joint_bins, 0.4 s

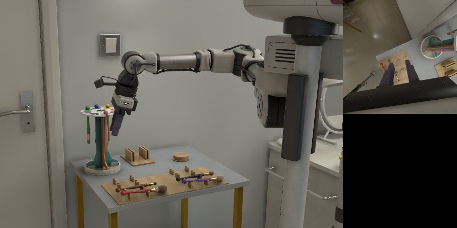R joints 48 101 -88 106 -85 74 1, 771 90 1005, 22 18 -96, 84 -53 9, 30. Torso joints 669. Camera -276 965 1377, 66 -72 -23, -74 -68 1

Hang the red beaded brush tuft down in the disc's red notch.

85 130 95 122 128 155 143 71 128
